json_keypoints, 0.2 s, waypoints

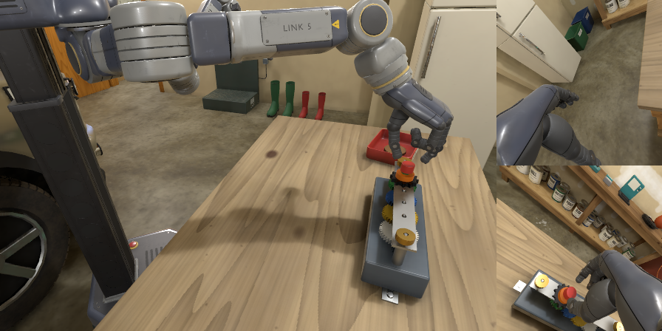R 581 -573 153, 1 0 -100, 74 -67 1, 16, tips 15 25 124, 16 69 125, 6 43 73, -10 41 66, -22 39 59. L 542 133 187, 0 0 -100, -100 0 0, 96, tips 15 12 123, 21 -106 124, 4 -106 125, -13 -107 122, -28 -104 102. Base. Camera 174 -912 429, 25 81 -53, 95 -32 -5
{"right": {"points": [580.8, -572.9, 273.5, 568.0, -561.2, 153.3, 594.9, -585.6, 153.6], "thumb": [15.2, 24.9, 124.1], "index": [15.7, 69.1, 125.4], "middle": [6.2, 43.4, 73.4], "ring": [-9.8, 40.7, 65.6], "little": [-21.8, 39.2, 59.0]}, "left": {"points": [542.1, 132.9, 306.7, 483.7, 133.2, 186.8, 599.7, 133.2, 186.5], "thumb": [15.1, 12.0, 123.1], "index": [21.1, -105.7, 124.2], "middle": [4.0, -106.2, 125.3], "ring": [-12.5, -106.9, 121.5], "little": [-28.1, -104.4, 102.2]}, "base": [0.0, 0.0, 0.000]}

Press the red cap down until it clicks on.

{"right": {"points": [580.1, -573.1, 273.6, 567.5, -561.6, 153.5, 593.9, -585.5, 153.7], "thumb": [15.3, 26.4, 124.1], "index": [15.6, 67.0, 125.4], "middle": [6.0, 43.5, 73.8], "ring": [-9.8, 40.6, 65.1], "little": [-21.6, 39.2, 59.2]}, "left": {"points": [542.0, 132.7, 306.4, 483.7, 133.1, 186.6, 599.7, 133.1, 186.3]}, "base": [0.2, 0.0, 0.000]}
